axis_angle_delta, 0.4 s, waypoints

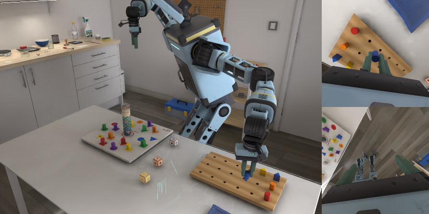R 361 -237 426, 0 0 -100, 0 -100 0, 110. L 93 796 103, 2 -1 -100, 93 -37 2, 20. Base. Camera 615 1527 778, -21 -88 -42, -97 24 -1

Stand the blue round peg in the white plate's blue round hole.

right position: 0.0 0.0 0.0
left position: 8.1 -12.0 1.8; rotation: 0.00 0.00 -1.00 20.1; gripper: 0.1
base: 0.0 0.0 0.0
